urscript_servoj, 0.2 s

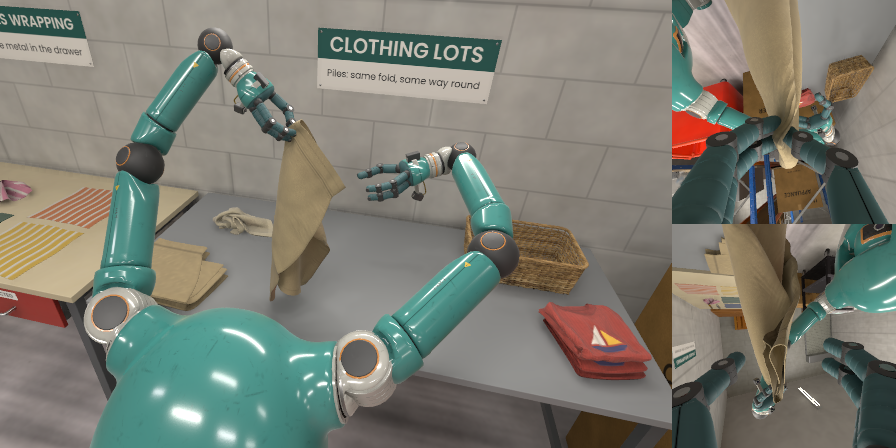R joints 140 76 -95 64 6 98 14, 499 -164 422, -37 89 -25, -92 -38 1, 81, tips 0 -50 146, 12 49 147, -12 48 147. L joints 155 52 -61 53 -42 100 45, 466 18 542, -4 -72 -69, 95 -24 20, 0, tips 0 5 145, 12 -11 147, -12 -12 146. Torso joints 359. Base. Camera -359 -259 828, 84 17 -52, 22 -97 4
servoj([2.4509, 1.3193, -1.6520, 1.1174, 0.1086, 1.7072, 0.2369]) # right
rq_move(90) # right
set_thumb([0.000, -0.050, 0.146]) # right
set_index([0.012, 0.049, 0.147]) # right
set_middle([-0.012, 0.048, 0.147]) # right
servoj([2.6980, 0.9136, -1.0717, 0.9213, -0.7370, 1.7416, 0.7848]) # left
rq_move(255) # left
set_thumb([0.000, 0.005, 0.145]) # left
set_index([0.012, -0.011, 0.147]) # left
set_middle([-0.012, -0.012, 0.146]) # left
set_torso([0.359])
set_base([0.000, 0.000, 0.0000])

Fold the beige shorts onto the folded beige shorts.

servoj([2.4491, 1.2547, -1.6338, 1.0494, 0.1250, 1.7485, 0.2478]) # right
set_index([0.012, 0.048, 0.147]) # right
set_middle([-0.012, 0.049, 0.147]) # right
servoj([2.6958, 0.9046, -1.0655, 0.9078, -0.7288, 1.7562, 0.7656]) # left
set_thumb([0.000, -0.020, 0.129]) # left
set_index([0.012, 0.012, 0.136]) # left
set_middle([-0.012, 0.008, 0.137]) # left
